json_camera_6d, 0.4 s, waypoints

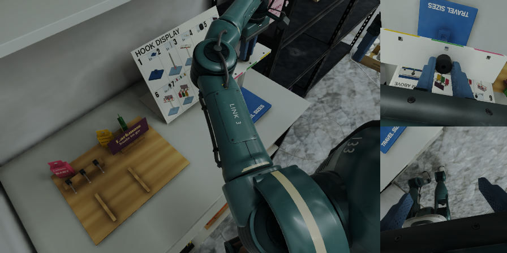R 475 -190 593, 2 58 81, 96 -24 15, 110. L 183 -239 769, 2 59 81, -72 57 -39, 26. Base. Camera 756, -2 -58 -81
{"right": {"position": [0.475, -0.190, 0.593], "rotation": [-0.282, -0.776, 0.563, 0.959, -0.240, 0.150], "gripper": 0.110}, "left": {"position": [0.183, -0.239, 0.769], "rotation": [0.690, 0.579, -0.435, -0.724, 0.567, -0.393], "gripper": 0.026}, "base": [0.000, 0.000, 0.000]}

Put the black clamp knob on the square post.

{"right": {"position": [0.474, -0.190, 0.594], "rotation": [-0.282, -0.776, 0.563, 0.959, -0.240, 0.150], "gripper": 0.110}, "left": {"position": [0.183, -0.238, 0.771], "rotation": [0.474, 0.708, -0.523, -0.880, 0.394, -0.264], "gripper": 0.000}, "base": [0.000, 0.000, 0.000]}
